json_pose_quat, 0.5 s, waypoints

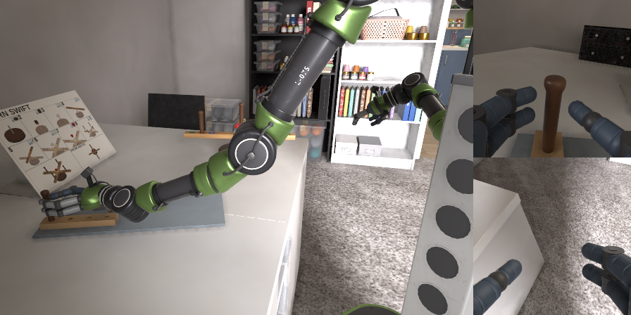R 482 -328 146, 68 -18 -71, -26 -97 0, 59, tips 0 -39 145, 12 37 146, -12 37 146. L 528 782 83, 40 92 -7, 92 -40 0, 32, tips 0 25 145, 12 -24 147, -12 -24 146. Base. Camera -390 728 511, 81 -45 -37, -49 -87 -1
{"right": {"position": [0.482, -0.328, 0.146], "rotation": [0.050, 0.916, -0.120, 0.380], "gripper": 0.059, "thumb": [0.000, -0.039, 0.145], "index": [0.012, 0.037, 0.146], "middle": [-0.012, 0.037, 0.146]}, "left": {"position": [0.528, 0.782, 0.083], "rotation": [0.374, -0.611, -0.402, -0.571], "gripper": 0.032, "thumb": [0.000, 0.025, 0.145], "index": [0.012, -0.024, 0.147], "middle": [-0.012, -0.024, 0.146]}, "base": [0.000, 0.000, 0.000]}

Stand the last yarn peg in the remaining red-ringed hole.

{"right": {"position": [0.482, -0.329, 0.146], "rotation": [0.049, 0.915, -0.121, 0.381], "gripper": 0.060, "index": [0.012, 0.038, 0.146], "middle": [-0.012, 0.038, 0.146]}, "left": {"position": [0.528, 0.782, 0.082], "rotation": [0.374, -0.611, -0.402, -0.570], "gripper": 0.015, "thumb": [0.000, 0.018, 0.145], "index": [0.012, -0.019, 0.147], "middle": [-0.012, -0.019, 0.147]}}
